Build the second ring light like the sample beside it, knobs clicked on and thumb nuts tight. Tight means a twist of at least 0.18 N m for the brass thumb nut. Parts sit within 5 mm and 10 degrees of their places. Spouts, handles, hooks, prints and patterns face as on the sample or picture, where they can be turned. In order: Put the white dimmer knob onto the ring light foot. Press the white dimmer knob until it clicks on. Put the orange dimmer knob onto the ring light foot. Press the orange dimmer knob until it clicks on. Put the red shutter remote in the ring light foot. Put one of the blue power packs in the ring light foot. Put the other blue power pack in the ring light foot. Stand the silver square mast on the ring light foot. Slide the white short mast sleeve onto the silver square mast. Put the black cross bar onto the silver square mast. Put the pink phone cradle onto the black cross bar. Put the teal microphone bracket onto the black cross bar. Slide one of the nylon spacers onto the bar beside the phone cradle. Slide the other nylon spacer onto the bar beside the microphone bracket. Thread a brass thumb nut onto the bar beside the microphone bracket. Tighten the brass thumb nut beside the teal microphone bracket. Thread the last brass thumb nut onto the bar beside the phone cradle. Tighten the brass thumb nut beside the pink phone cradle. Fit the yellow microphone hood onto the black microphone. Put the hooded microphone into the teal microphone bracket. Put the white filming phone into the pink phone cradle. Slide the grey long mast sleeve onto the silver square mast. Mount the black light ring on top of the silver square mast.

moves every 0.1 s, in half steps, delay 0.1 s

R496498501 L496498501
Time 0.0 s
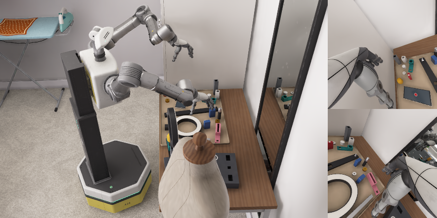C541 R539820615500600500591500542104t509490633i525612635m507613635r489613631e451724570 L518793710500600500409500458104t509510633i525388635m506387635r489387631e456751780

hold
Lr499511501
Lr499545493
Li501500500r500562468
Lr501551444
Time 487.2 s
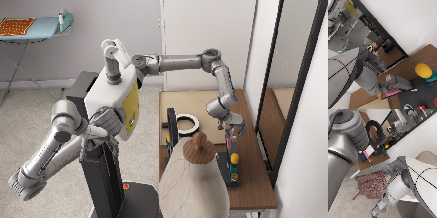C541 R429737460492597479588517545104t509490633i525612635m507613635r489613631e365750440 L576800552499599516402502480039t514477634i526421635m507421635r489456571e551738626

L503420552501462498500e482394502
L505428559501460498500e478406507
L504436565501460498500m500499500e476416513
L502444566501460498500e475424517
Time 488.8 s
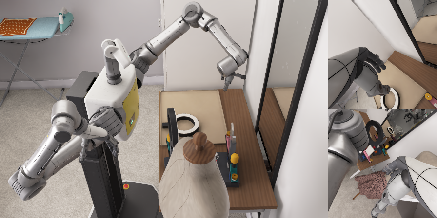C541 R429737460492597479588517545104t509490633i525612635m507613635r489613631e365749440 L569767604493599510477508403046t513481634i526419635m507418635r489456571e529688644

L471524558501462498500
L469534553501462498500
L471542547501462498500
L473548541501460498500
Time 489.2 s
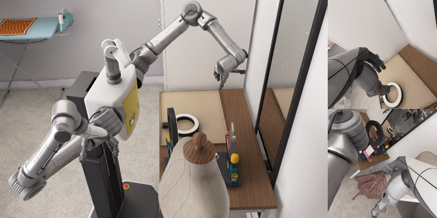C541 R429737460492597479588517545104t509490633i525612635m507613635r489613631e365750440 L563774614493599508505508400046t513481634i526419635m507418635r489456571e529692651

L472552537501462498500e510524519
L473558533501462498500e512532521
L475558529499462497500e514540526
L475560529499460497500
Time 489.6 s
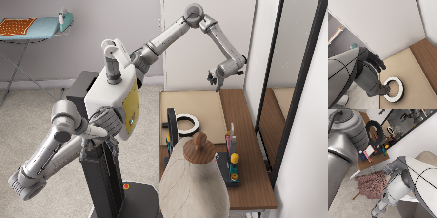C541 R429737460492597479588517545104t509490633i525612635m507613635r489613631e365750440 L558786621493600506533508406046t513481634i526419635m507418635r489456571e531698656

L477562528499460497500
L477564524499462497500
L477566522499462497500
L476566521499462497500
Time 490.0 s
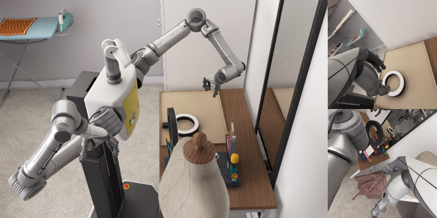C541 R429737460492597479588517545104t509490633i525612635m507613635r489613631e365750440 L553799625494600504558507419046t513481634i526419635m507418635r489456571e534706661

L476568521499462497500
L476570519499462497500e508556532
L478572520499462496500e505558534
L477574522499462496500e504558531
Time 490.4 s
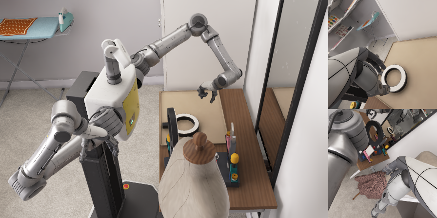C541 R429737460492597479588517545104t509490633i525612635m507613635r489613631e365750440 L549814629495600502579505439046t513481634i526419635m507418635r489456571e535717667

L476574519499462497500e499562538
L474576519499462497500e497564537
L474582520499462497500e495554532
L476584521498462495500
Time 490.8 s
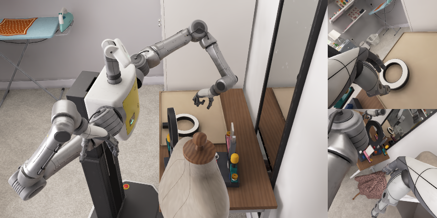C541 R429737461492597479588517545104t509490633i525612635m507613635r489613631e365750440 L544831633496600501593504463046t513481634i526419635m507418635r489456571e535729674

L476588521499462496500
L473594522499462496500
L474590520499466497500
L477582517497470497500
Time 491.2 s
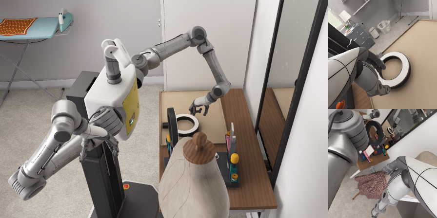C541 R429737460492597479588517545104t509490633i525612635m507613635r489613631e365750440 L539851637499600501599502489046t513481634i526419635m507418635r489456571e533741679

L484562509497478497500
L491542507499486497500
L495522502
Le504498495
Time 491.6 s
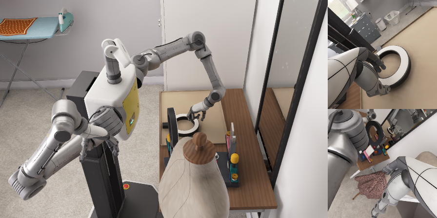C541 R429737461492597479588517545104t509490633i525612635m507613635r489613631e365750440 L537861639500600500600500501046t513481634i526419635m507418635r489456571e533748681

hold
hold
L499498502500498500500
hold
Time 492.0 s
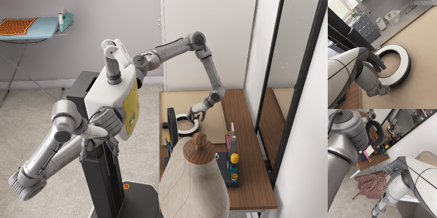C541 R429737460492597479588517545104t509490633i525612635m507613635r489613631e365750440 L537861638500600500600500501046t513481634i526419635m507418635r489456571e533747680

L499502502
L498508506
L499516508
L500526513
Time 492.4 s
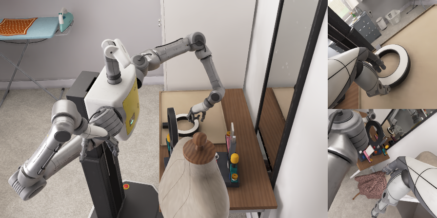C541 R429737460492597479588517545104t509490633i525612635m507613635r489613631e365750440 L537863639500600500600500502046t513481634i526419635m507418635r489456571e533748680

L499536515
L498538512
L498534506
L499526502
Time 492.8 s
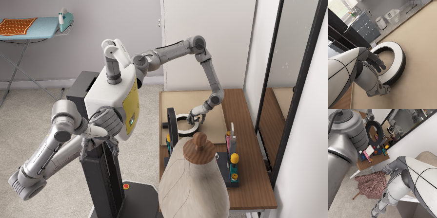C541 R429737461492597479588517545104t509490633i525612635m507613635r489613631e365750440 L537871642500600500600500502046t513481634i526419635m507418635r489456571e534754680

L497520501
L497510501501500498500
hold
hold
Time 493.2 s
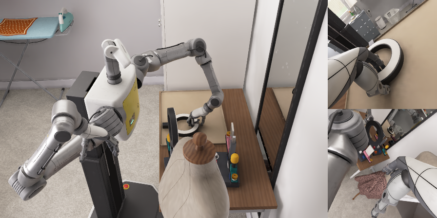C541 R429737461492597479588517545104t509490633i525612635m507613635r489613631e365750440 L537873642500600500600500502046t513481634i526419635m507418635r489456571e534756679

hold
hold
hold
L499498497
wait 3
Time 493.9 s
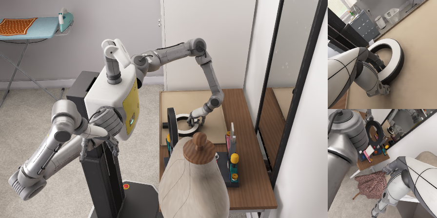C541 R429737461492597479588517545104t509490633i525612635m507613635r489613631e365750440 L537873641500600500600500502046t513481634i526419635m507418635r489456571e534756679

Lt500497500i500502500m500502500
Lt501494500i500505500m500505500
Lm500505500
Lt501495500i500505500m500505500
Lt501496500i500505500m500505500
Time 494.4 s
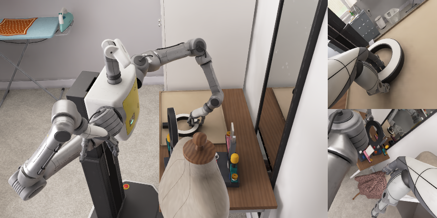C541 R429737461492597479588517545104t509490633i525612635m507613635r489613631e365750440 L537873641500600500600500502035t514475634i526424635m507423635r489456571e534756679

Lt501496500i500505500m500505500
Lt501496500i500505500m500505500
Lt501491498i499504499m500504499
Lt503473491i498512496m499512495r500500497
Lt505458482i497519493m499519491
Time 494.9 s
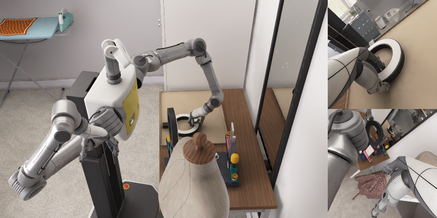C541 R429737461492597479588517545104t509490633i525612635m507613635r489613631e365750440 L537873641500600500600500502027t515471634i526428635m507427635r489456570e534756679

Lt505457479i497521492m499521490r500500497
L497488501t505456479i497523492m499522490r500500497
L497474501t505457480m498522490r500500497
L500462500t505457480r500499497
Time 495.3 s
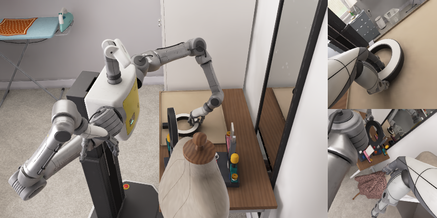C541 R429737461492597479588517545104t509490633i525612635m507613635r489613631e365750440 L537871641500600500600500502025t515469634i526428635m508428635r489456566e534754680

L498456499t505458480r500499497
L498450499t505457480r500499497
L498442495t505457480r500499497
L500426489501500498500t505458480
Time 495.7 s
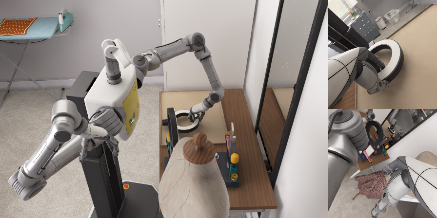C541 R429737461492597479588517545104t509490633i525612635m507613635r489613631e365750440 L537861641501600500600499502025t515469634i525428635m507428635r489455562e532747682

L498410482500500494500t505458480r500499498e485436512
L495398477500500487500t505458480r500499499
L492394474498500480500t505458480
L491392471500500477500t504458480
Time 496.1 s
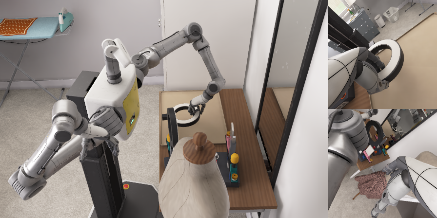C541 R429737460492597479588517545104t509490633i525612635m507613635r489613631e365749440 L537841636511599500599489501025t515469634i525428635m507428635r489454560e526732687

L494394470499502474500t504458480
L494396468499502472500t504458480
L495396466499500472500t504458480e462444512
L496398463498500470500t504458480e464444506
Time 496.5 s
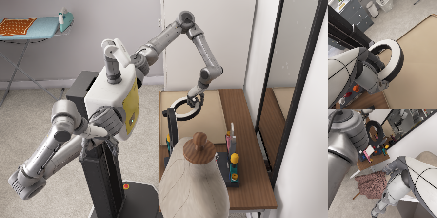C541 R429737461492597479588517545104t509490633i525612635m507613635r489613631e365749440 L537818629532595499595468501025t515469634i525428635m507428635r489454560e517719692

L498400457499502468500t504458480
L501406449499502466500t504458480
L508410441499500466500t504458480
L513418434498500463500t504458480
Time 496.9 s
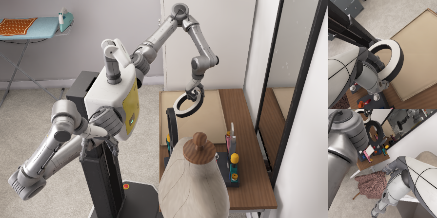C541 R429737461492597479588517545104t509490633i525612635m507613635r489613631e365749440 L539798619555584498584445500025t515469634i525428635m507428635r489454560e513709690

L517424428498502463500t504458480
L521432423498502463500t503458480e526442433
L523440417498502463500t503458480e529438417
L527450412498502463500t503458480
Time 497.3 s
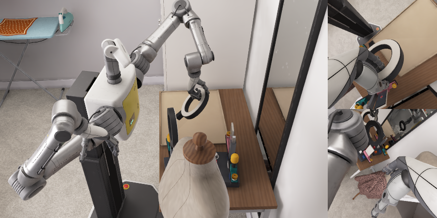C541 R429737461492597479588517545104t509490633i525612635m507613635r489613631e365749440 L544783603575566497566425500025t515469634i525428635m507428635r489454560e518697677

L532456409498502463500t503458480
L535460408498502463500t503458480
L536462409498502463500t503458480
L538462412498502463500t503458480e517462387
